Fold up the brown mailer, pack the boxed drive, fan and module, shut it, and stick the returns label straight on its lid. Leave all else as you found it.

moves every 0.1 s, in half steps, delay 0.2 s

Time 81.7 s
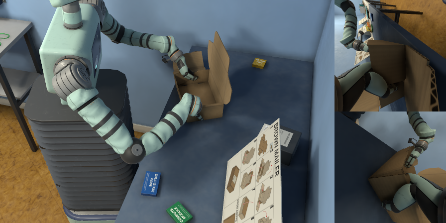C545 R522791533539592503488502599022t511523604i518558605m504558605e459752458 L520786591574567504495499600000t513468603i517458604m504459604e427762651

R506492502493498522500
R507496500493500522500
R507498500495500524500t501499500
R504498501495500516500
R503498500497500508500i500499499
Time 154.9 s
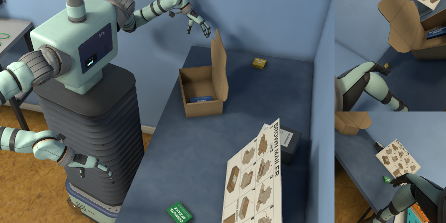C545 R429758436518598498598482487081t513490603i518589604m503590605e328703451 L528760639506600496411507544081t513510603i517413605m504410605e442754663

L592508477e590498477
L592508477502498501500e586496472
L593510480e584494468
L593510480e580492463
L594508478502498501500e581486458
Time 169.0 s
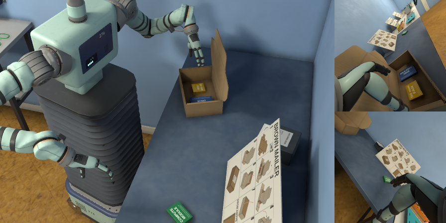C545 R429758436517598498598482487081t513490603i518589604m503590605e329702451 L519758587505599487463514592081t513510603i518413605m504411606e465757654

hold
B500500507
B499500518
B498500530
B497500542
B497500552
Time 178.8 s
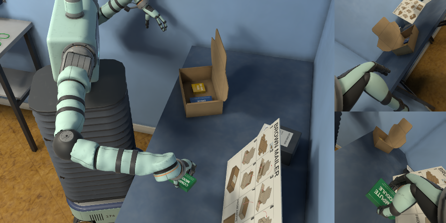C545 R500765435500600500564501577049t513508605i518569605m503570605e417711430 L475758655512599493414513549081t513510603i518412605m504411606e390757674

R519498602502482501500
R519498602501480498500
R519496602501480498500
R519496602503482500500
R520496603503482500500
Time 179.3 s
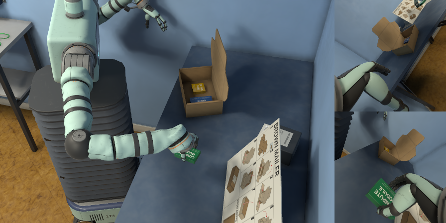C545 R506765466499600499548501588049t513508605i518569605m503570605e426712431 L475758655512599494414513549081t513510603i518412605m504411606e390757675

R520496603501482498500
R520496603501480498500
R519496602501480498500
R519496602501482498500
R519496602501482498500
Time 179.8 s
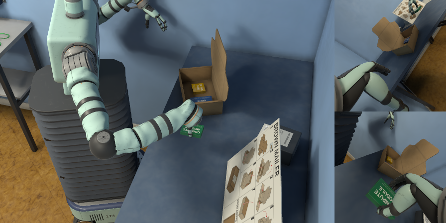C545 R512765494499600499531501595049t513508605i518569605m503570605e441719437 L475758655512599494414513549081t513510603i518412605m504411606e390757675

R519496602501482498500
R517496600501482498500
R518496599503482500500
R518496599500480500500
R518496599500480500500
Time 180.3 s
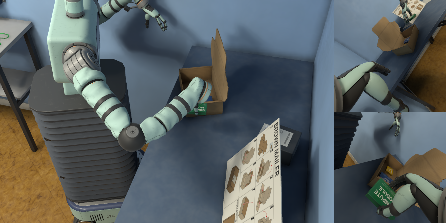C545 R518765522500600500513500599049t513508605i518569605m503570605e461727450 L475758655512599493414513549081t513510603i518412605m504411606e390757675

R518496599501482498500
R517498598501482498500
R516510589501484498500
R513520572501488498500
R506514539501494498500
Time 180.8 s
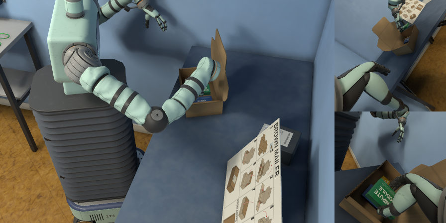C545 R523765550499600499495501600049t512508605i518569605m503570605e478730471 L475758655512599493414513549081t513510603i518412605m504411606e390757675

R500502510501498498500
hold
hold
hold
hold
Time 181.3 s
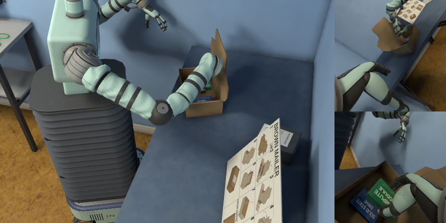C545 R525768558500600500490500600049t512508605i518569605m503570605e482732481 L474758655512599493414513549081t513510603i518412605m504411606e390757674

R500500497
hold
hold
hold
hold
hold
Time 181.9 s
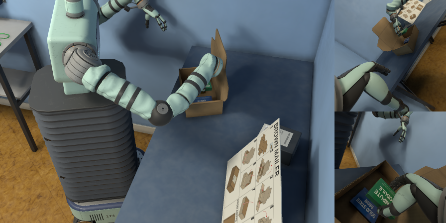C545 R525768557500600500490500600049t512508605i518569605m503570605e482732481 L475758655512599493414513549081t513510603i518412605m504411606e390757674

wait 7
R498532493
R499566492
R499572494
R498564496
R497546500
R497526500
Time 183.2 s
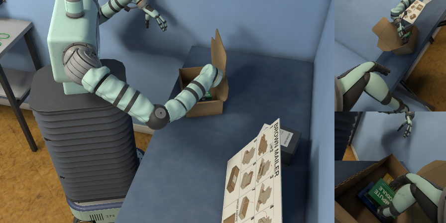C545 R525782556500600500490500600049t512508605i518569605m503570605e479738482 L475758655512599493414513549081t513510603i518412605m504411606e390757674

R498510499
hold
hold
R498498499
hold
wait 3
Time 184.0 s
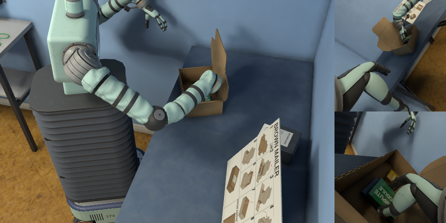C545 R525788556500600500490500600051t512507605i518570606m503571605e477742484 L474758655512599493414513549081t513510603i518412605m504411606e390757674

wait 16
Rt500513499i499492500m501496500
Rt500506500i500496500m500498500
Rt500499500i500501500m500501500
hold
Rt500498500i500502500m500502500
Rt500498500i500502500m500502500
Rt500496500i500504500m500504500
Rt500491500i500510500m500509500
Rt500487499i500514499m500514500
Rt500487498m500514500
Rm500510500
Ri500505499
hold
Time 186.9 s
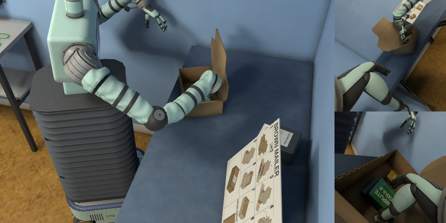C545 R525788556500600500490500600078t512494604i518585605m503585606e477742484 L475758655512599493414513549081t513510603i518412605m504411606e390757674

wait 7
R498496499
R498466499
R498422499
R498398499
R497396498
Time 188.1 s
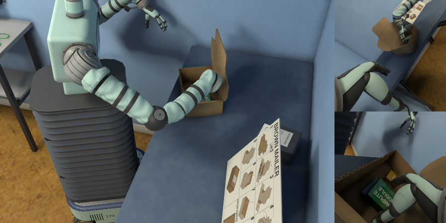C545 R525785556500600500490500600081t512489603i518590604m503590605e478740483 L475758655512599493414513549081t513510603i518412605m504411606e390757674

R497428498e514472495
R498470499
hold
hold
hold
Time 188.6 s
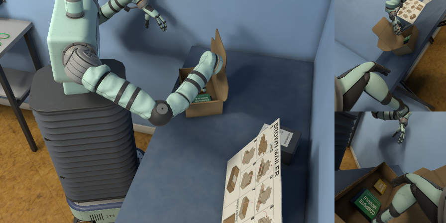C545 R525765556500600500490500600081t512489603i518590604m503590605e482731480 L474758655512599493414513549081t513510603i518412605m504411606e390757675

hold
L497496498
hold
L497496498
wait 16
Re494518511
Re488540523
Re484548531
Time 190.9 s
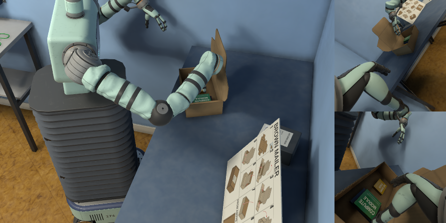C545 R525765556500600500490500600081t512489603i518590604m503590605e482731480 L474758655512599493414513549081t513510603i518412605m504411606e390757675

Re484546535
Re490530527
hold
hold
hold
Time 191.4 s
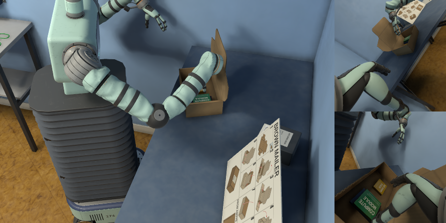C545 R525765556500600500490500600081t512489603i518590604m503590605e478742487 L474758655512599493414513549081t513510603i518412605m504411606e390757675

hold
R494498491501500498500t500510502i500492502m500496500 L523476470490494500500t500491502i500504501m500503500
R492500484501500496500t500515502i500486502m500490500 L546456442482490501500t500486502i500510501m500509500
R492502481501500496500t500517501i500485501m500489500 L553450432479488502500t500484501i500511500m500511500e581492516
R490502480501500496500t500513500i500489500m500489500 L553450432477488500500t500488500m500511500e584494505
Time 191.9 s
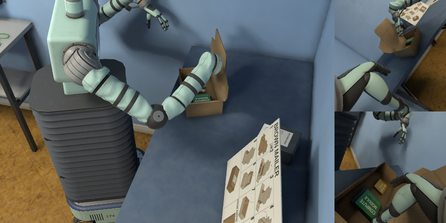C545 R524765556501600500490500600081t512491603i518588604m503589605e478742486 L476756652512599490413515547081t513509603i518413605m504411606e393757676

R490500480501500496500t500511500i500491500m500489500 L552450431477488500500t500491500i500507499m500511500e586492502
R489500482501500496500t500512500i500489500m500488500 L552450431477488500500t500490500i500510500m500512500e587490498
R489500482501500496500t500508500i500489500m500488500 L553450432477488500500t500493500i500512500m500512500e588490489
R492502481501500496500i500496500m500489500 L553448432477488500500i500511500m500511500e587490480
R492502481501500496500t500503500i500496500m500494500 L553448432477488500500t500497500i500505500m500505500e585492474
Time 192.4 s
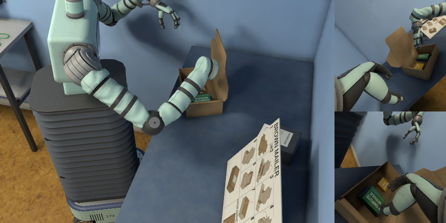C545 R522766551505600501490500600046t512512605i518569606m503572606e474745481 L492743633512595472408521533050t513490605i518428605m504428606e415754679

R489502482500500497500t500499500m500499500 L553450432477488500500t500497500i500503500m500504500e582492467
R489502482500500497500t501504499i500494499m500500499 L553450432477488500500t500497500e580492460
R490500483501500496500t500501500i500499500m500498500 L555450436477488500500i500503499e576492455
R490500483501500496500t500503499i500497499 L562450444478488499500t500494499i500505499m500503499e570490450
R490500483499500494500t500507499i500496499m500496499 L569450454477488498500t500498500i500501500m500501500e565490446
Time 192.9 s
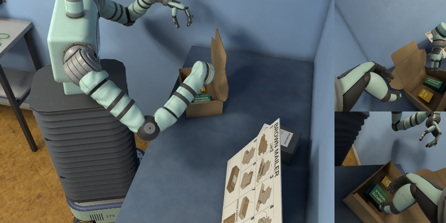C545 R520767546509600501491500600033t513517604i518561606m503563605e470746477 L507730614515587454405525518033t513484605i518439605m504438606e439750672

R490502483499500494500t500500501i500501500m500499500 L575452464477486498500i500499501e559490444
R490502483501500496500t500498501 L580454470478486496500m500499500e556488445
R489500482501500496500 L582454471478488496500t500501500e552484444
R489500482501500496500 L577464470478488496500
R490502483501500496500 L555502456485490496500
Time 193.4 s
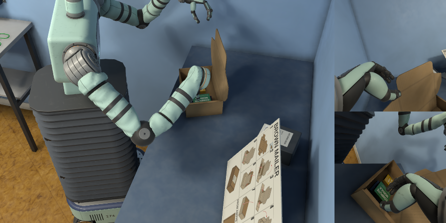C545 R518768540514599501491500600028t513519605i518560605m503560605e466748473 L530716601522575437404528500029t513481605i518440606m504440605e457746658

R491500486 L530540447492494497500
R493498490 L511532466
R497498498 L500510490498498499500
L497500500
hold
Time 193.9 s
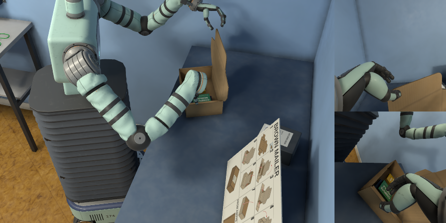C545 R517769536517599502491500600030t513518605i518560605m503560605e462749469 L541718591527568432405529492030t513482605i518440606m504439605e462748646

hold
hold
R497496500 L499496502
R496496502 L498496503
hold
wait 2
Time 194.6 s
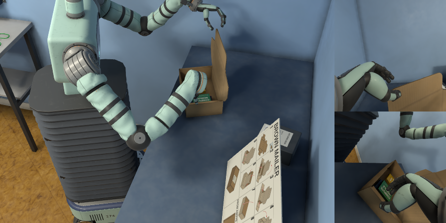C545 R517769537517599502491500600030t513518605i518560605m503560605e462749469 L541719591527568431405529491030t513482605i518440606m504439605e461748645

R498520503 L497512490
R496542502 L498528479
R496550502 L498534476
R496546502500500497500e478528519 L497530478
R497526500 L498516486
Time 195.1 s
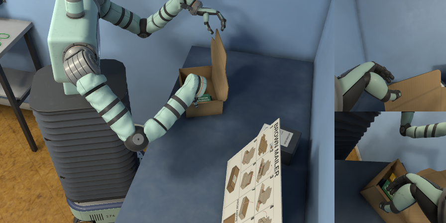C545 R516776537516599502491500600030t513518605i518560605m503560605e460752470 L541723588527568431405529491030t513482605i518440606m504439605e460750644

hold
R497498500
hold
Rt500504500i500497500m500497500 L497498500t500496500i500505500m500503500
Rt500506500i500495500m500495500 Lt500494500i500507500m500505500
Rt500506500i500495500m500495500
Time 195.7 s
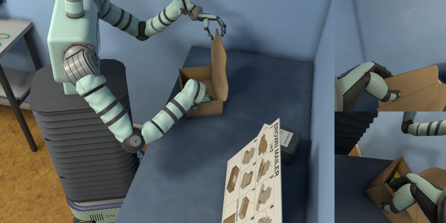C545 R516781537517598502491500600030t513518605i518560605m503560605e457756472 L541727586527568431405529491030t513482605i518440606m504439605e459753642

Rt500505500i500495500m500495500 Lt500495500i500507499m500505500
Rt500505500i500495500m500495500 Lt500496500i500507500m500505500
Rt500505500i500495500m500495500 Lt500495500i500506500m500505500
Rt500505500i500494500m500495500 Lt500495500i500505500m500505500
Rt500505500i500494500m500495500 Lt500495500i500507500m500505500
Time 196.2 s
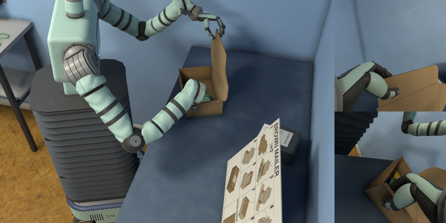C545 R516781537517598502491500600017t513524605i518555605m503554605e457756472 L541727586527568432405529491017t513476605i518448605m504445605e458753642

Rt500505500i500494500m500495500 Lt500495500i500506500m500505500
Rt500502499i500498499m500498499 Lt500495500i500505499m500505500
Rt501510496i499494497m500497498 Lt499499500i500503499m500505500
Rt502519492i499488495m501494497 Lm500505500
Rt503525489i499484493m501492496 Lt501488496i499508497m500502499
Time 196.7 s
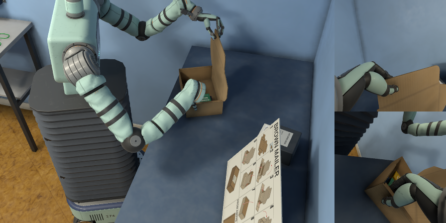C545 R516781537517598502491500600007t513529605i518548606m503548606e457756472 L541727586527568431405529491003t513470605i518456606m504453605e458753642

Lt502478491i499513494m500503497
Rm500492496 Lt503471487i498517492m500505496
Lm500504497
hold
Lt502474488i499517492
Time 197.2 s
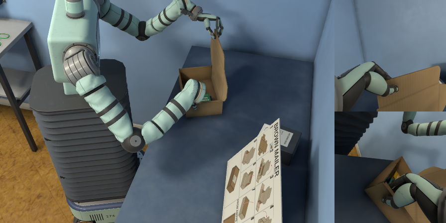C545 R516781537517598502491500600004t514531604i522547605m504548605e457756472 L541727585527568431405529491000t513470605i515458605m504458604e459753642

hold
L496496502501500496500
L492496501502500484500
Ri494485492 L487496500502500471500
L484498501502500467500
L480500500504500465500
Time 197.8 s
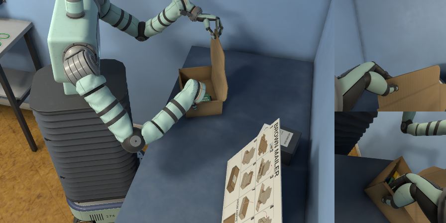C545 R516781537517598502491500600004t514530604i522547605m503547605e457756472 L541727586530567432406533491000t514468605i517458606m504459603e457754642

L478504499504500465500
L476508499502500464500
L474512498502500464500
R499496502 L476518499504500465500
L478522499502500467500t499475488m500502499
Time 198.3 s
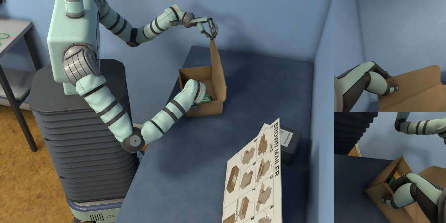C545 R516781537517598502491500600004t514531604i520547605m503548605e457756472 L536727585550556434422562493000t515469605i517457606m504459603e446763642

L481526498502500467500
L483528500504500465500
L487530500504500465500t499478490i498520491m501505498
L492530501502500467500
L494530501504500468500
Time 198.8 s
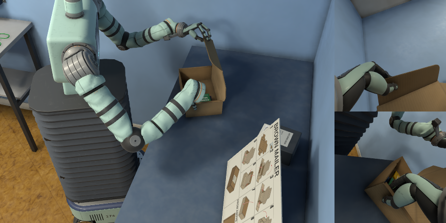C545 R516781537518598502491500600004t514531604i520547605m503547605e457756473 L530731585566538435446584495000t514466604i518456606m503457604e434768645

L494530501504500468500
L496530502502500467500m500507496
L499530502504500468500
L503530502504500468500
L503528502504500468500
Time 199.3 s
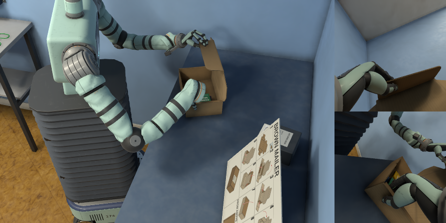C545 R516781537517598502491500600004t514531604i520547605m503548605e457756473 L528737584575517436476597497000t513467604i518458605m504456604e430768649

L503528502504500471500t501477489i498516492
L503520502503500482500
hold
Lm499510495
hold
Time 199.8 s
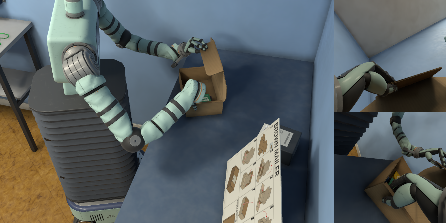C545 R516781537518598502491500600004t514531604i520547605m503548605e457756473 L529743584577498436503600500000t512467604i518458605m505454604e434767648

Rt502518493i497487495m501494498 L502502504501502506500t502483493i498513494m500508496
Rt501506498i499496498m500498499 L502492504498500516500t501494498i499504498m501503498
Rt500499500i500501500m500501500 L502482504497500528500t501500500i500499500m501500500
Rt500499500 L499476504499500532500t500501500i499498500m501498500
Rt500498500i500502500m500502500 L499474504499500532500t500502500i500498500
